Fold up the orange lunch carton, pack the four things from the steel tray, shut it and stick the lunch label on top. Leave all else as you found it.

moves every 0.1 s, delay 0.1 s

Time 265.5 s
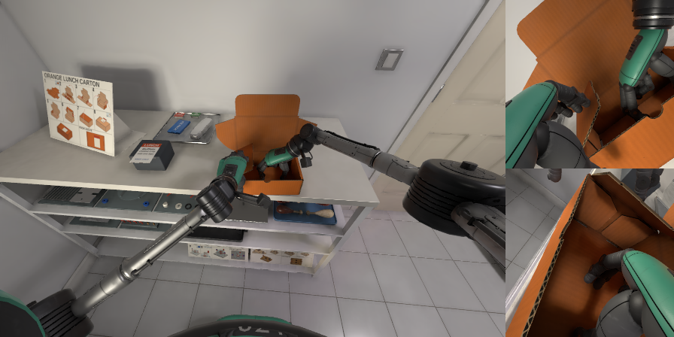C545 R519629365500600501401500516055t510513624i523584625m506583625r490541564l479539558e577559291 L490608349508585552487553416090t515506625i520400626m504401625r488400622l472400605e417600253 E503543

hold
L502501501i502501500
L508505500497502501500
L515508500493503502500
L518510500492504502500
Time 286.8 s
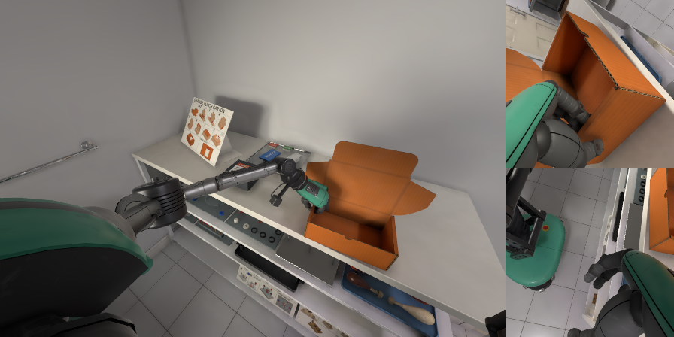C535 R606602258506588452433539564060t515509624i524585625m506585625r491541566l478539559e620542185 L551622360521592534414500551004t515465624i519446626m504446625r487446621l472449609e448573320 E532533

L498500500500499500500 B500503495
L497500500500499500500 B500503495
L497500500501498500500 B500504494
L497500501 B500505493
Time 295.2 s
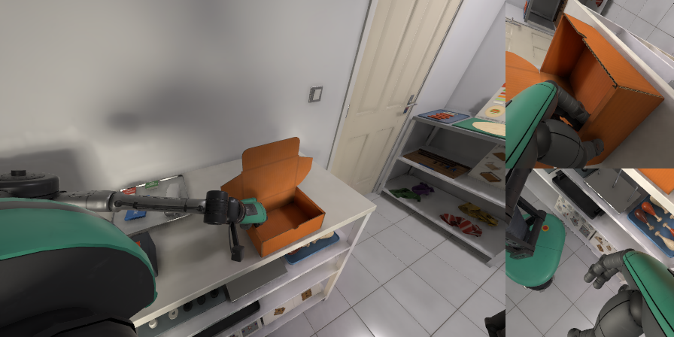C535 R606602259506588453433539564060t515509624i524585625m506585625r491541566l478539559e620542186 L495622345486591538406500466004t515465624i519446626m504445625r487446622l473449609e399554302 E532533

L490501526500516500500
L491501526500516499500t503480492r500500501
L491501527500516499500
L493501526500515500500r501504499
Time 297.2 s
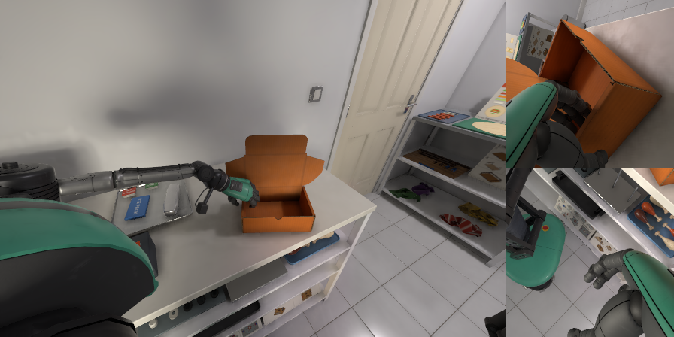C535 R606602258506588452433539564060t515509624i524585625m506585625r491541566l478539559e621542185 L489622367505591540401500511036t515479624i521428625m504428625r488427622l473425610e401553304 E532533

hold
L498478497
L495459494500499500500t500503500i500497500m500497500r500497500l500497500
L484458493498495500500t500508500i500491500m500491500r500491500l500492500
L473471494495489499500t500509500i500491500m500491500r500491500
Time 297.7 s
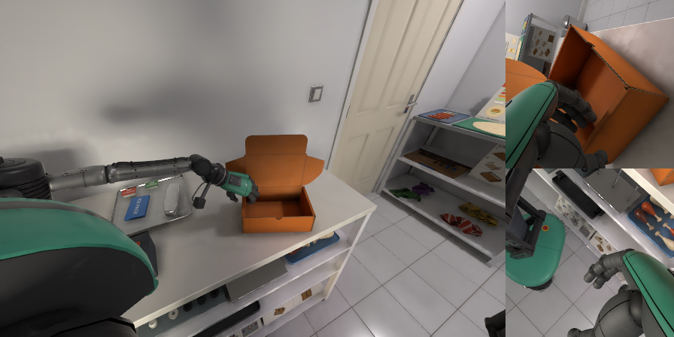C535 R606602258506588452433539564060t515509624i524585625m506585625r491541566l478539559e621542185 L488613365504591540401500511037t515479624i521427625m504427625r488427622l473424610e398549302 E532533

L467483498494485499500l500494500
L464493501494483499500
L463496503493482499500
L463496502493482499500
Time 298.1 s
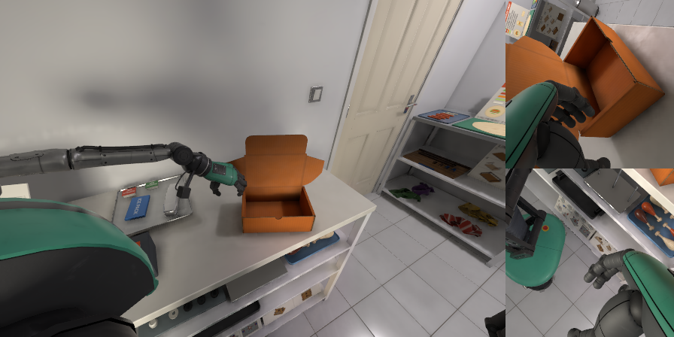C535 R606602259506588453433539564060t515509624i524585625m506585625r491541566l478539559e621542186 L475605364498594534400502491055t515488624i521419625m504418625r488418622l472416610e392536295 E532533

L463496502493483499500
L463496503494483499500
L463496506495482499500
L463495508495481499500
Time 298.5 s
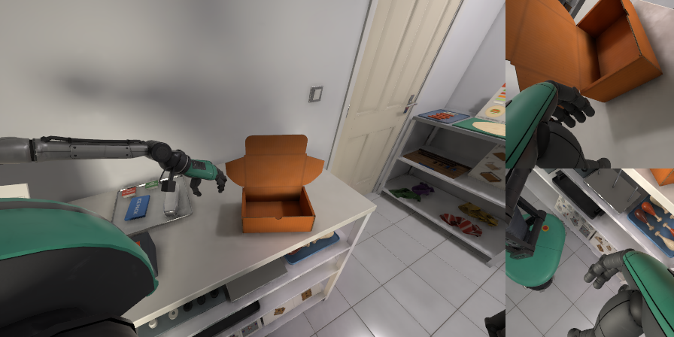C535 R606602258506588452433539564060t515509624i524585625m506585625r491541566l478539559e621542185 L459604364493597523406502465055t515488624i521418625m504418625r488418622l472415610e390526288 E532533

L463495509496481498500
L463494511497482498500
L463494512497482498500
L463493513498481498500
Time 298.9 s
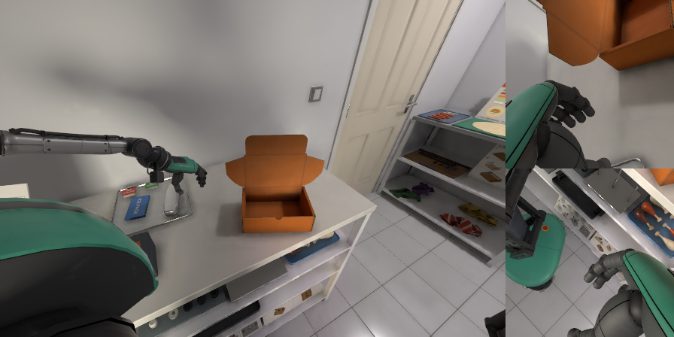C535 R606602258506588452433539564060t515509624i524585625m506585625r491541566l478539559e621542185 L441601368491599514421502438055t515488624i521418625m504418625r488418622l472415610e389519281 E532533

L463494512498481498500
L463494512498482499500
L463494513498482499500
L463494513498481498500
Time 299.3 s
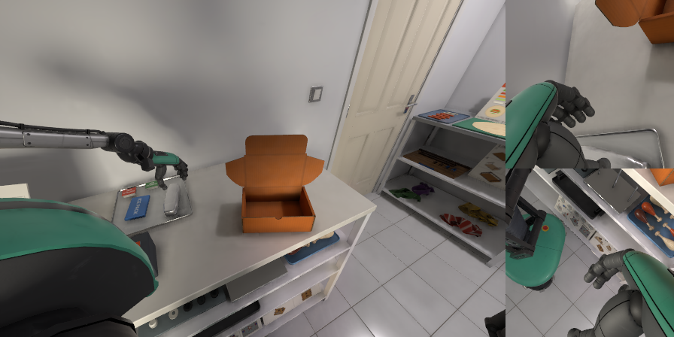C535 R606602258506588453433539564060t515509624i524585625m506585625r491541566l478539559e621542185 L425599373491599508441501419055t515488624i521418625m504418625r488418622l472415610e389515279 E532533

L463493512498481498500
L463492512498482498500
L463490511499482498500
L463489510499481498500
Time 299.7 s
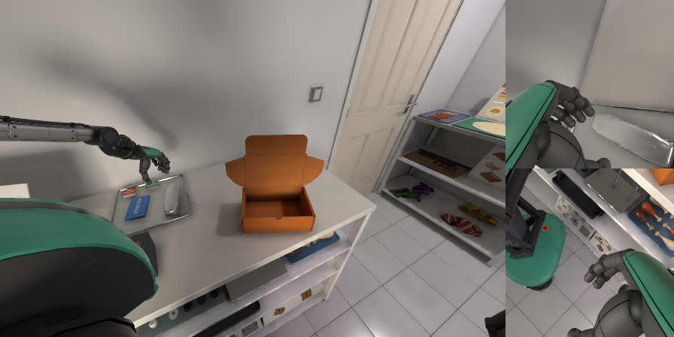C535 R606602258506588453433539564060t515509624i524585625m506585625r491541566l478539559e621542185 L410596378494600503466501406055t515488624i521418625m504418625r488418622l472415610e390513279 E532533

L464487510500481499500
L465486510500481499500
L464485509500481499500
L464484508500481499500
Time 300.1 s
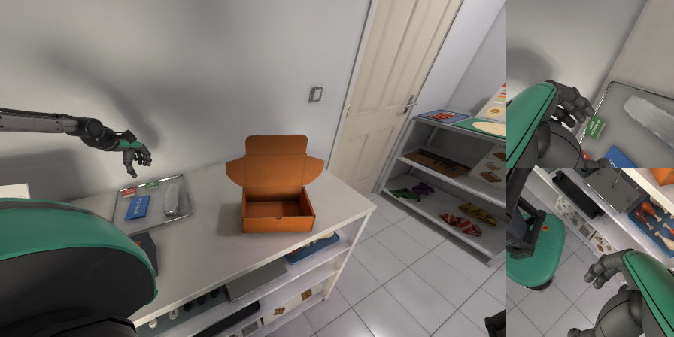C535 R606602258506588453433539564060t515509624i524585625m506585625r491541566l478539559e621542185 L396591382496600501490501401055t515488624i521418625m504418625r488418622l472415610e391511280 E532533

L464484508500482499500
L464485508500482499500
L465485509500481499500
L465485509500481499500
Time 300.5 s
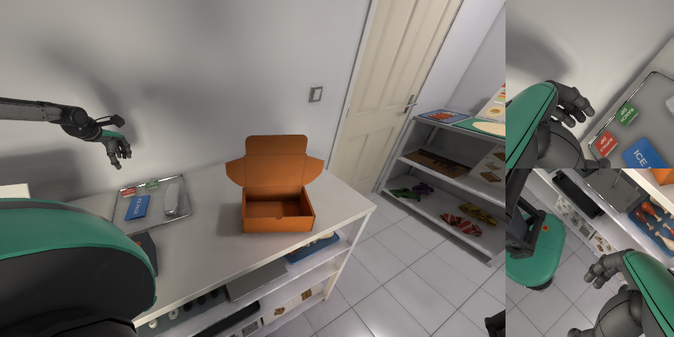C535 R606602258506588453433539564060t515509624i524585625m506585625r491541566l478539559e621542185 L381584385498600500517501402055t515488624i521418625m504418625r488418622l472415610e392510282 E532533

L470487507500484499500e506499510
L476490505500487499500e505499509
L486494503
hold
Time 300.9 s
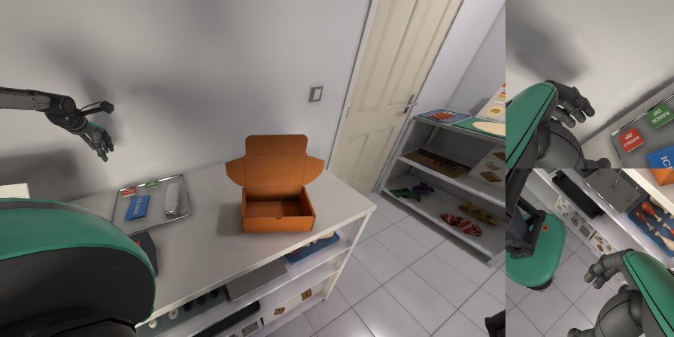C535 R606602258506588453433539564060t515509624i524585625m506585625r491541566l478539559e621542185 L367578388501600500542499409055t515488624i521418625m504418625r488418622l472415610e394510286 E532533

hold
hold
R500500500
R500504500e500508500 L500503501e498507499
R500510500e500518500 L500509501e495518497
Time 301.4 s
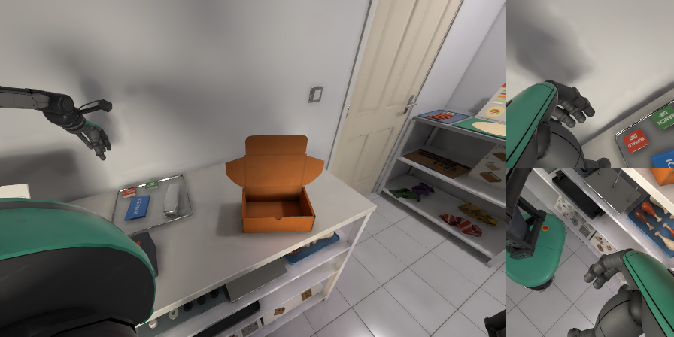C535 R606602259506588452433539564060t515509624i524585625m506585625r491541566l478539559e621542185 L367578388500600500542500409055t515488624i521418625m504418625r488418622l472415610e394510286 E532533

R500517500e501527500 L501517500500499500500e494528496
R500522500e501532500 L501522500e495532497
R500526500e501534500 L501527501e496533498
R501527500e501531500 L500527501e497531499
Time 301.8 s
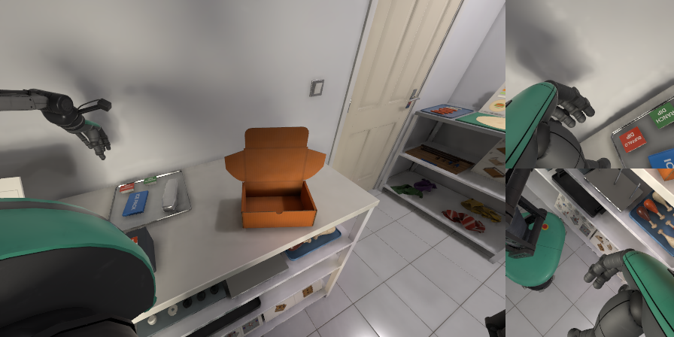C536 R605602257506588452433539563060t515509624i524585625m506585625r491541566l478539559e620548184 L366578387500600500543500410055t515488624i521418625m504418625r488418622l472415610e391516283 E532533

R501525500e501529501 L501525500e498528500
R500522500e501527501 L501522500e500525500
R500520500499500500500e501526501 L500520500e500524500
R500520500e501524501 L499520500499501501500e500523500
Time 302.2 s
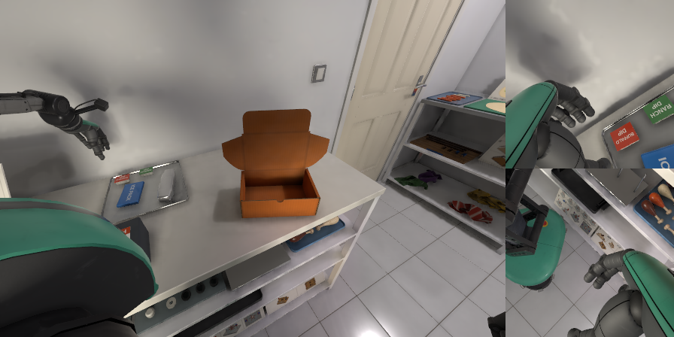C537 R603603255506588452433539563060t515509624i524585625m506585625r491541566l478539559e619548181 L365579385500600500543500410055t515488624i521418625m504418625r488418622l472415610e389515281 E532533

R500519500e501522500 L500518500e501520500
R500518500e501521499 L500518500500500500500e501520500
R500518499e502522499 L500518500e501521499
R500520499e502524499 L501519500e501522500
